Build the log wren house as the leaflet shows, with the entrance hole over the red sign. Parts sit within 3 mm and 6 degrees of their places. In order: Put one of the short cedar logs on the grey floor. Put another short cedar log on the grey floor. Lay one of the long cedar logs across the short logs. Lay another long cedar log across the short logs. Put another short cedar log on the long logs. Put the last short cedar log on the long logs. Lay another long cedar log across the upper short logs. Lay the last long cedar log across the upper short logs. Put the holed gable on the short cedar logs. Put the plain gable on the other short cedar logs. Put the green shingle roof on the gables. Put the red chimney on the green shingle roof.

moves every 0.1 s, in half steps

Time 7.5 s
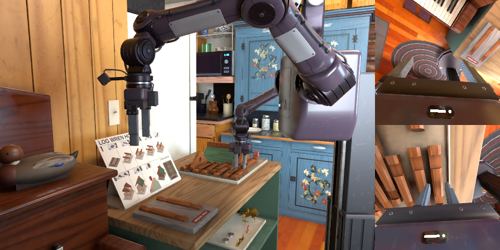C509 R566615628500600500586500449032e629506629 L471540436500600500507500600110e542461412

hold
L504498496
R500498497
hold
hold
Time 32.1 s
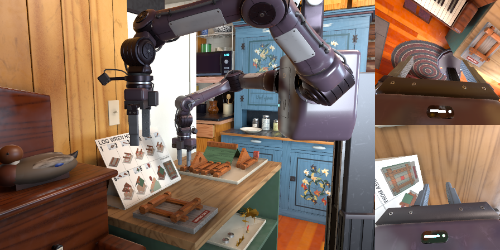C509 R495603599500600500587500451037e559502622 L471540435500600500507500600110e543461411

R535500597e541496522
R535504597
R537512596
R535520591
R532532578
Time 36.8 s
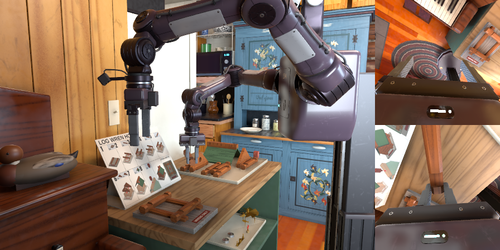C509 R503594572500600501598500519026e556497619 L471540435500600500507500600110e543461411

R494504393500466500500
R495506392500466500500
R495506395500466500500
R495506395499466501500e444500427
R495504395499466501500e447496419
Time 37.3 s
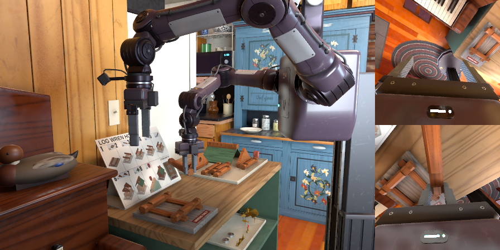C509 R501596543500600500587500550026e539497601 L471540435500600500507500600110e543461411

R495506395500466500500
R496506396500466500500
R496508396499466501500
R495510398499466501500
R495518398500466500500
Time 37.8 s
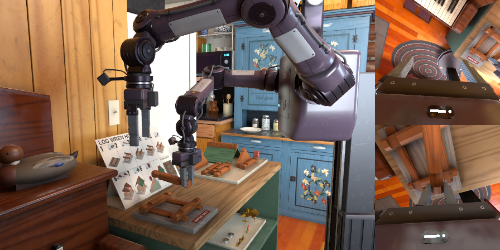C509 R499599513501600500566500575026e528499577 L471540435500600500507500600110e543461411

R496526402501468501500
R497538418500472503500
R498546435499478501500
R499544463499486501500
R499534487e500520470
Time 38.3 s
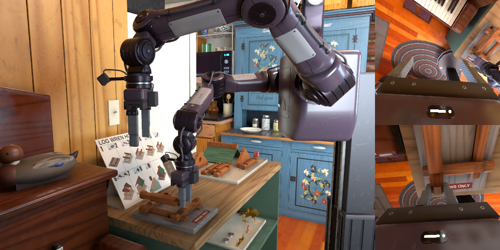C509 R497610495500600500549499587026e526506556 L471540435500600500507500600110e543461411

R500518500e501510486
Re499502490
hold
hold
R497500503492500499500
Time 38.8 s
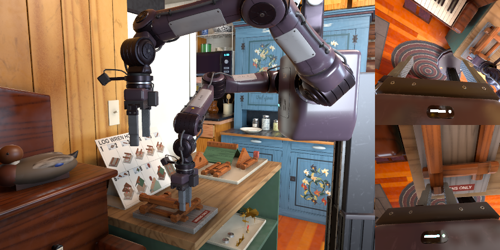C509 R497612495500600499549501587026e526507554 L471540435500600500507500600110e543461411

R493500504482500500500
R496500504480500499500
R501500504486500499500
R508500503493500501500
R514500501
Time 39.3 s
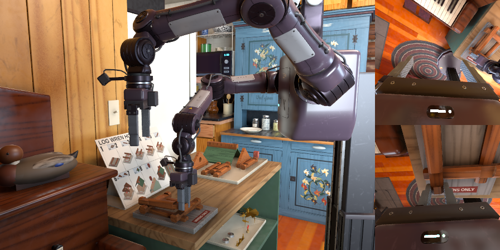C509 R497612496501599487549511587026e526508564 L471540435500600500507500600110e543461411

R508504501503500500500
R504508502506500500500
R500508500
R496506501503500500500
R496504501503500500500
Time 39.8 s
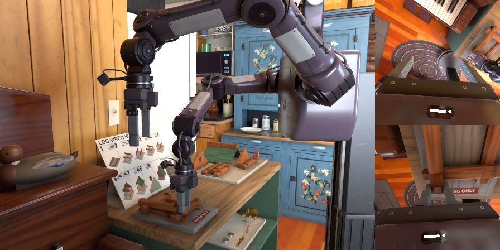C509 R496614495500600491549508587026e526509561 L471540435500600500507500600110e543461411

R500504503503498503500
R505502503
R510500505
R508502503503500500500
R504504502508502501500
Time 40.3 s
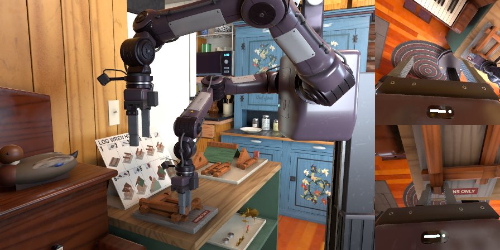C509 R497615496499600493548506587026e526509560 L471540435500600500507500600110e543461411

R501508501513500499500
R500508500511500498500
hold
hold
R503500503
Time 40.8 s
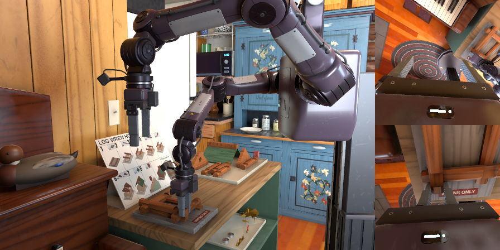C509 R497617495500600500549500587026e526510553 L471540435500600500507500600110e543461411

R503500503500500500500
R503500503500500500513
hold
hold
hold
hold
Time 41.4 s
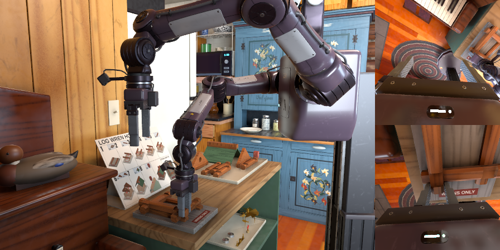C509 R497617495500600500549500587038e526510553 L471540435500600500507500600110e543461411

hold
R503496503
R503482503
R504464504
R512446519500506500500
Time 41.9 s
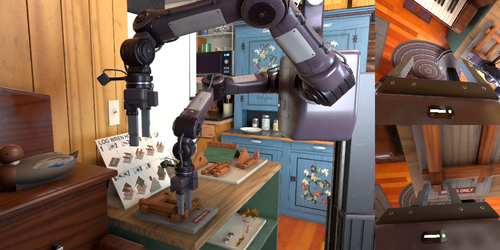C509 R497613496500600500549500587039e526508555 L471540435500600500507500600110e543461411

R520436541500512500500
R531446566500518500500
R543464585500524500500e509472591
R548478596500526500500
R548488599500528500500
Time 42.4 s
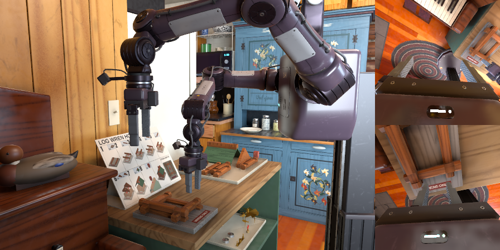C509 R505601514499600500564501577039e528500577 L471540435500600500507500600110e543461411

R549496598500528497500
R549498598500528497500
R549500598500528500500
R551500599500528500500e556496587
R549500601501528499500
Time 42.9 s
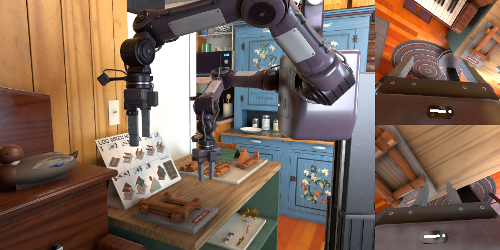C509 R518601541499600500582501557039e541500604 L471540435500600500507500600110e543461411

R548500599501528499500
R549502598500528500500
R549502598500528500500
R548500596500528500500
R548500596501528499500e606504556
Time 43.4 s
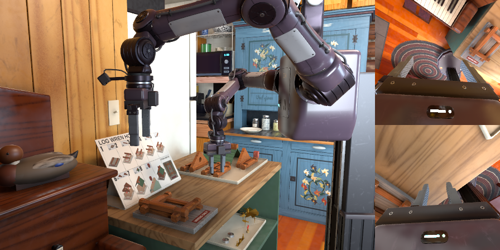C509 R531601568499600500594501533039e566501626 L471540435500600500507500600110e543461411

R548500596501528499500e609508545
R548500596500528500500e618512534
R548500599500528500500
R548500596500528500500
R548500596501528499500
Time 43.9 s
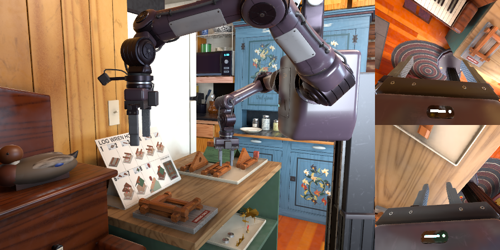C509 R544601595500600499600500507039e601505634 L471540435500600500507500600110e542461411

R549500598501528499500
R548500596500528500500e587504487
R548500596501528501500
R548500596503528500500
R547500595501528499500e546490486
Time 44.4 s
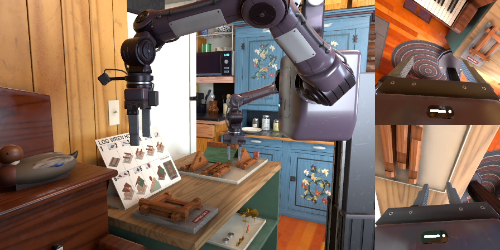C509 R557602622500600500598500480039e626507630 L471540435500600500507500600110e542461411

R548502596501528499500
R547504595500528500500
R545512593501528501500
R545520591503526500500
R540532579500522500500e494506502
